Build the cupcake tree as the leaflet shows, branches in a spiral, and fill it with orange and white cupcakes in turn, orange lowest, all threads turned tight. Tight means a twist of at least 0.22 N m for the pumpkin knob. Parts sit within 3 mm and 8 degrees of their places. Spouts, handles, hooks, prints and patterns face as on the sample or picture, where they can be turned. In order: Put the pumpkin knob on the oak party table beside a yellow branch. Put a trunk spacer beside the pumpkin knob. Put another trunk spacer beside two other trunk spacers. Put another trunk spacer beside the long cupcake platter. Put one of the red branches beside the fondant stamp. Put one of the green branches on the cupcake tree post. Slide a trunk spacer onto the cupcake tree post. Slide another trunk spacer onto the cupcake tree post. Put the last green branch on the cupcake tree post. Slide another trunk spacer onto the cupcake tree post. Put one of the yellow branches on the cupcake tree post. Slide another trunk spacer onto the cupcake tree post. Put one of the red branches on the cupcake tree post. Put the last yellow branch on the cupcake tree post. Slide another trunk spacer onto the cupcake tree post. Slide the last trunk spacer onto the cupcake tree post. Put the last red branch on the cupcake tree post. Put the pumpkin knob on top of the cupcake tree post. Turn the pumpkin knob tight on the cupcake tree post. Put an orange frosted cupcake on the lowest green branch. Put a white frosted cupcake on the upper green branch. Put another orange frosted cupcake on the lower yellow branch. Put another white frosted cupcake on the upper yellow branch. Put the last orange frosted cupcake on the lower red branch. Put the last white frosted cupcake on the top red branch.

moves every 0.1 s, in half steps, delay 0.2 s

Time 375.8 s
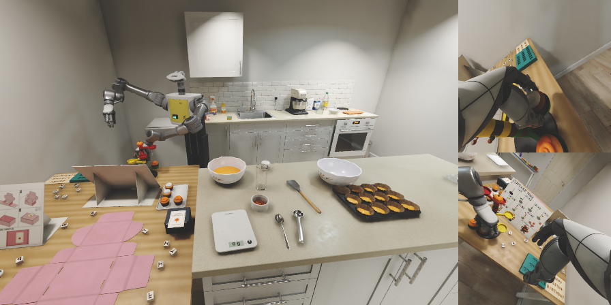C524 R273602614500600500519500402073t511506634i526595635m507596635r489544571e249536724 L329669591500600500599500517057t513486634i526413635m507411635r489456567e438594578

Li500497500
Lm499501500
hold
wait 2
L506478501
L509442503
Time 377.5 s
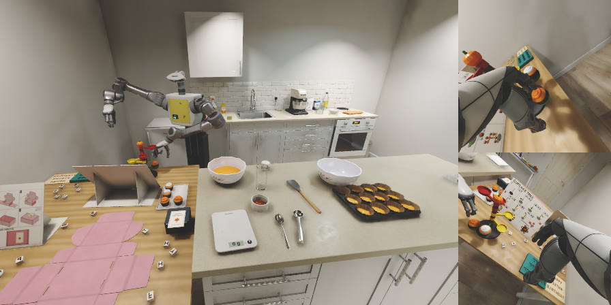C524 R274601614500600500519500402073t511506634i526595635m507596635r489544571e249536724 L369664592492600499599509511073t511494634i526404635m506404635r489457571e479588584

L566520417501456497500
L555514412500452496500
L550510408500452496500
L547506403501452497500
L544500398501454497500
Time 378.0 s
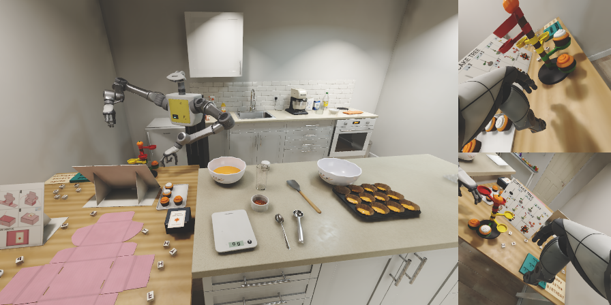C524 R274601614500600500519500402073t511506634i526595635m507596635r489544571e249536724 L388670570494600497587507549073t511494634i526404635m506404635r489457571e496592594

L543498396501456494500e486494490
L542496392502460496500e481490486
L541492393501464497500e478490484
L543488389501470497500
L545486388501474497500
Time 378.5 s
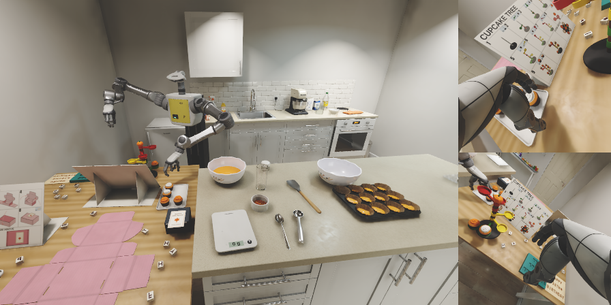C524 R274601614500600500519500402073t511506634i526595635m507596635r489544571e249536724 L400670540498600498560503580073t511494634i526404635m506404635r489457571e496592593

L545486388499480498500
L545486388499484498500
L546490390499488498500
L548494389499492498500
L540506403
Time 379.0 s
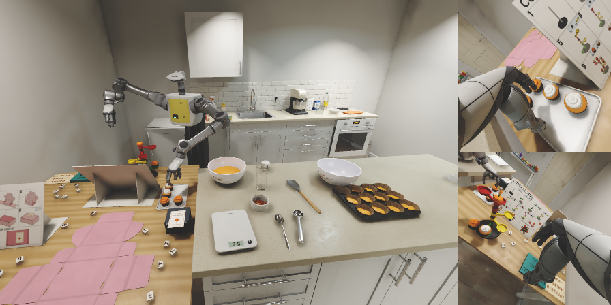C524 R274601614499600500519500402073t511506634i526595635m507596635r489544571e249536724 L412668509499600500543500590073t511494634i526404635m506404635r489457571e488589589

L529522427e439516475
L517526456
L505510482
hold
L498498504500500500500
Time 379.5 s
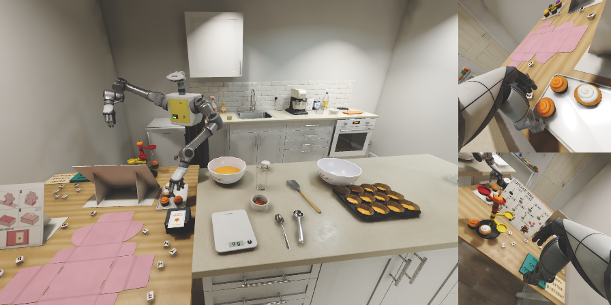C524 R274601614500600500519500402073t511506634i526595635m507596635r489544571e249536724 L420672489500600500541500591073t511494634i526404635m506404635r489457571e476590583

hold
hold
hold
hold
hold
